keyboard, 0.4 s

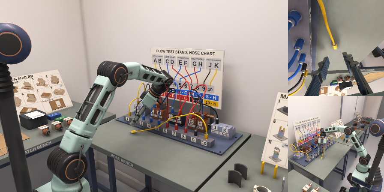R -68 496 1209, -57 81 13, -23 0 -97, 47. Base. Camera 572, -1 29 96, 100 4 0

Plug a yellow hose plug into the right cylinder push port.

> f23 s3 i1 e2 j3 x23
